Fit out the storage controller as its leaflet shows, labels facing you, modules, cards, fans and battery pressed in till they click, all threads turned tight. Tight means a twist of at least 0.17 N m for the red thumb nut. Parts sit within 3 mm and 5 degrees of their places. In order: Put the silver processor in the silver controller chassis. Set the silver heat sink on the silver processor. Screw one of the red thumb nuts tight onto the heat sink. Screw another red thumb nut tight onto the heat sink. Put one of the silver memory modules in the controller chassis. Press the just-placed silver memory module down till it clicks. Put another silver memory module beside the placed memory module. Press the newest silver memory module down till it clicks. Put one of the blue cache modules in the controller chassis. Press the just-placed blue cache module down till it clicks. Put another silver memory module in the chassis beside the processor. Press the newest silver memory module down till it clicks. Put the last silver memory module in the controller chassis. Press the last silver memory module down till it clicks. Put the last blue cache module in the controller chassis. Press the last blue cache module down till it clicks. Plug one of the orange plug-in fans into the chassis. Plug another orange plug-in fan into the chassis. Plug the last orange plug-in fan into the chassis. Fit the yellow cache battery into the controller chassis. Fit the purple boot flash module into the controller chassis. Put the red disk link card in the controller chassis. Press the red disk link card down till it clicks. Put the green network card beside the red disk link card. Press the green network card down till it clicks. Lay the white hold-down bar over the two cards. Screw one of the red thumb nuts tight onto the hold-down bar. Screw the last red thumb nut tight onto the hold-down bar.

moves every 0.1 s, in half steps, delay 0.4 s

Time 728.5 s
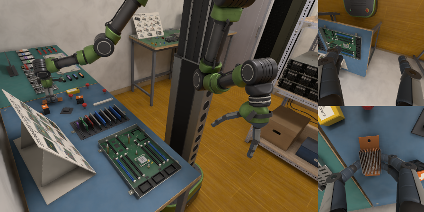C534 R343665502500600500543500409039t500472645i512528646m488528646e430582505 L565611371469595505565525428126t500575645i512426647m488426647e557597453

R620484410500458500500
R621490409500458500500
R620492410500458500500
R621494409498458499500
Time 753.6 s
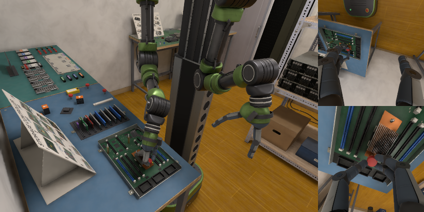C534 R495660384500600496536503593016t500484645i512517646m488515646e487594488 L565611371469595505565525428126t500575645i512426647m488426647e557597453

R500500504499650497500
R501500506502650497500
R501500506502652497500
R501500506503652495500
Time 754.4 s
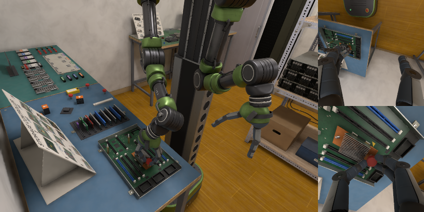C534 R494660385501600495595497469015t500484645i512517646m488515646e493582465 L565611371469595505565525428126t500575645i512426647m488426647e557597453

R505500503501652491500
R506500502501652491500
R504500500501652491500
R506500499499652490500
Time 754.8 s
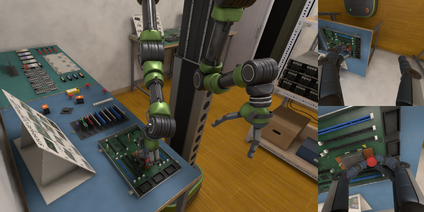C534 R494660385500600495541496409015t500484644i512517646m488514646e492571451 L565611371469595505565525428126t500575645i512426647m488426647e557597453

R504500498498652492500
R504500498498652492500
R502498497498652492500
R502498497498652492500
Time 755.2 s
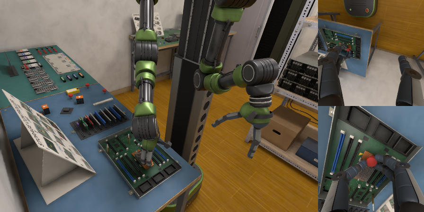C534 R495660385499600496460496408015t500484644i512517646m488514646e486570451 L565611371469595505565525428126t500575645i512426647m488426647e557597453

R502498497498652492500
R499498497496652491500
R499498497496652491500
R498498499495650492500
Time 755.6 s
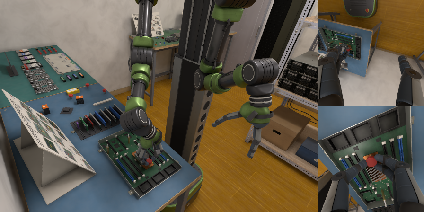C534 R495660385498600497405498468015t500483645i512516646m488514646e481581463 L565611371469595505565525428126t500575645i512426647m488426647e557597453

R498498499495638492500
R499498497494596494500i500487495m500491497
R498498499495554497500
hold
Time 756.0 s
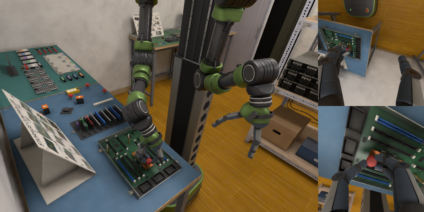C534 R495660385499600498413500549015t500483645i512516646m488514645e481590478 L565611371469595505565525428126t500575645i512426647m488426647e557598453

hold
hold
hold
Rt500515494
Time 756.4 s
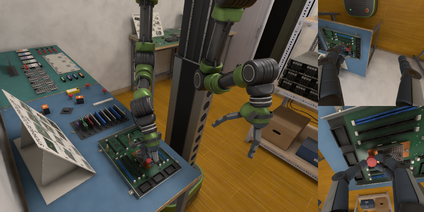C534 R495660385501600497448503586015t500483645i512516646m488514646e483593487 L565611371469595505565525428126t500575645i512426647m488426647e557597453

Rt500507498i500494498m500496499
R497496501497492501500t500499500i500500501m500501500
R497494501499456502500t500498500i500502500m500502500
R499494502498412503500t500497500i500503500m500503500
R499492502500376504500t500498500m500503500
R502492501498358503500i500503500
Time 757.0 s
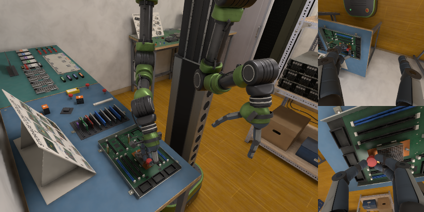C534 R495660385501600497450503587016t500483645i512517646m488514646e483594487 L565611371469595505565525428126t500575645i512426647m488426647e557597453

R502490501498352503500
R503492502498350503500t500500499
R502492504499350502500
R502494504501350503500
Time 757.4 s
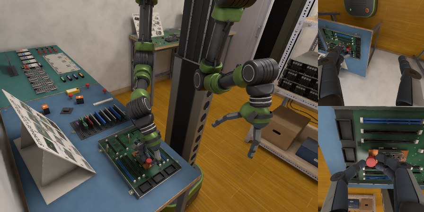C534 R495660385499600497422501563022t500479645i512519647m488517646e482592483 L565611371469595505565525428126t500575645i512426647m488426647e557597453

R502494504501350503500m500501500
R501496506502350504500t500499501m500502501
R501496506501350506500
R501496506501350506500m500502500
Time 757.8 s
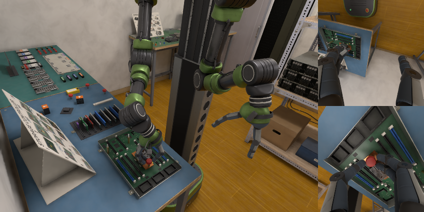C534 R495659385499600496401498485024t500479645i512521647m488518646e481585469 L565611371469595505565525428126t500575645i512426647m488426647e557597453

R501496506501350506500
R500496504501350506500m500501500
R500496504503350507500
R500496504502350508500t500499500
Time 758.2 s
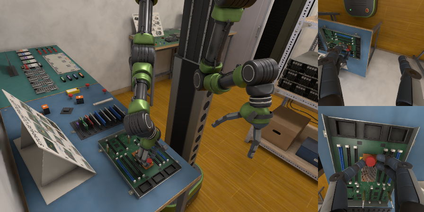C534 R495659385500600495445496417025t500478645i512521647m488520647e483575455 L565611371469595505565525428126t500575645i512426647m488426647e557597453

R498496503500350507500
R498498506500350507500
R498498503500350507500
R498498503499350509500
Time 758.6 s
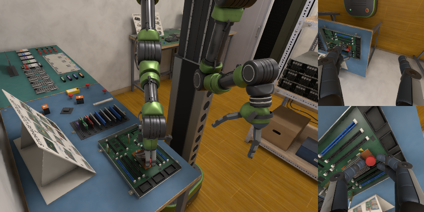C534 R495659385501600495524495403026t500478645i512521647m488521646e489570450 L565611371469595505565525428126t500575645i512426647m488426647e557597453

R498498503499350509500
R498500503497348508500
R498502503497348508500
R498504503497350508500t500503500i500496500m500497500
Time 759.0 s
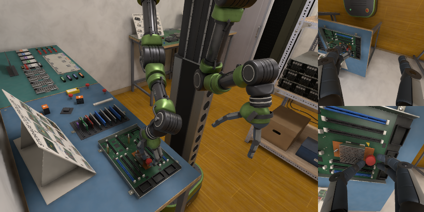C534 R495659385502600496588496453027t500477645i512521647m488521647e493578460 L565611371469595505565525428126t500575645i512426647m488426647e557597453

R501504503497352508500t500505500i500495500m500495500
R501502503496358507500i500495500m500495500
R500500500494392506500t500505500i500495500m500495500
R498500499493436503500t500499500i500495500m500495500
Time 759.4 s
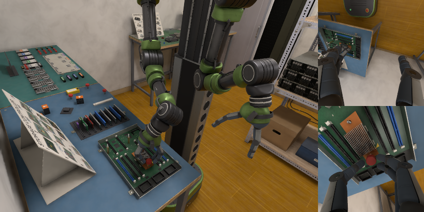C534 R495659384502600497594499535027t500477645i512521647m488521647e492588475 L565611371469595505565525428126t500575645i512426647m488426647e557597453

Rt500501500i500499500m500499500
Rt500506498i500494498m500496498
R497502501500498500500t500512495i500489496m500492496
Rt500517493i500485494m500488495
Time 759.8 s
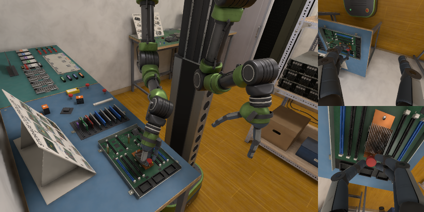C534 R495660385501600497543502590019t500481646i512517647m488517647e487593486 L565611371469595505565525428126t500575645i512426647m488426647e557597453

Rt500515494
R498500503501518498500m500488496
R497502505502558497500t500513495
R497502505500600496500i500485495
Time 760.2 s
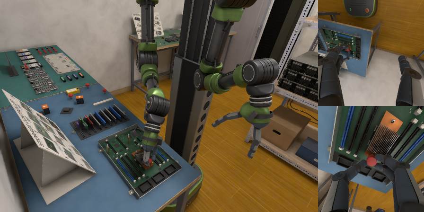C534 R495659384500600496531504595017t500483645i512518647m488515646e487594488 L565611371469595505565525428126t500575645i512426647m488426647e557597453

R497502505500630496500
R497502505500644496500
R497502505500650496500
R498502506502652497500
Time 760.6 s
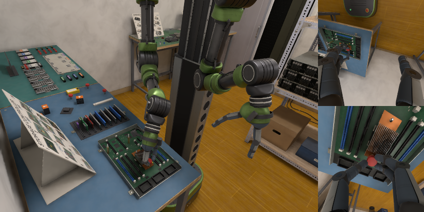C534 R495660384501600496540503592015t500484644i512517647m488515646e487593487 L565611371469595505565525428126t500575645i512426647m488426647e557597453

R498500506502652497500
R501500506502652497500
R501500506502652497500
R501500506503652495500
